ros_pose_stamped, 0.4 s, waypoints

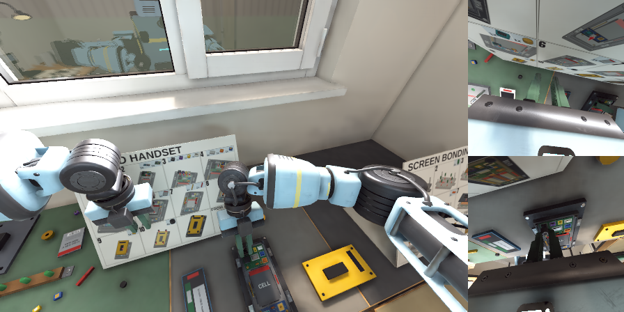R 361 -43 48, -47 -12 -87, 25 -97 0, 13. L 401 219 131, 0 0 -100, 25 -97 0, 21. Base. Head -3 41. Camera 191 -4 536, 75 -4 -66, -5 -100 0
right_pose: {position: {x: 0.3609, y: -0.0427, z: 0.0483}, orientation: {x: 0.961, y: 0.120, z: -0.248, w: 0.029}}
right_gripper: {position: 0.0128}
left_pose: {position: {x: 0.4015, y: 0.2188, z: 0.1310}, orientation: {x: 0.992, y: 0.124, z: 0.000, w: 0.002}}
left_gripper: {position: 0.0208}
base: {forward: 0.0000, left: 0.0000, turn_left: 0.000}
head: {pan: -0.050, tilt: 0.720}

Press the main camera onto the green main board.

right_pose: {position: {x: 0.3609, y: -0.0427, z: 0.0403}, orientation: {x: 0.961, y: 0.120, z: -0.248, w: 0.030}}
right_gripper: {position: 0.0000}
left_pose: {position: {x: 0.4015, y: 0.2193, z: 0.1312}, orientation: {x: 0.993, y: 0.122, z: 0.004, w: 0.000}}
base: {forward: -0.0003, left: -0.0002, turn_left: 0.000}
